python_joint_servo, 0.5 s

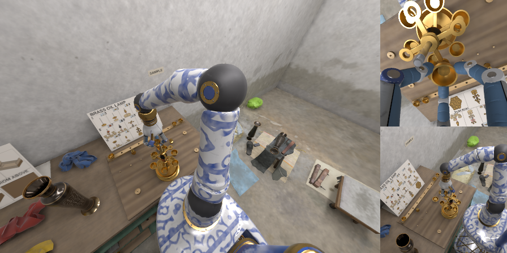R joints 60 18 70 120 -20 55 -12, 416 9 270, -1 1 -100, 84 55 0, 33, tips 0 -25 146, 22 13 146, -20 12 146. Torso joints 584. Base. Camera 3 103 826, 53 -40 -75, -60 -80 0
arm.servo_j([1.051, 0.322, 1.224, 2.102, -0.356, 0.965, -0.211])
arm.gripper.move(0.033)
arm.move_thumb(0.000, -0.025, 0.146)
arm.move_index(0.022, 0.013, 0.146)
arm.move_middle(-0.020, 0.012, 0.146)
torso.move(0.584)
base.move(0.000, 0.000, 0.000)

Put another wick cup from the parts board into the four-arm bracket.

arm.servo_j([1.018, 0.343, 1.192, 2.121, -0.386, 0.932, -0.185])
arm.gripper.move(0.024)
arm.move_thumb(0.000, -0.023, 0.145)
arm.move_index(0.019, 0.011, 0.145)
arm.move_middle(-0.017, 0.010, 0.145)
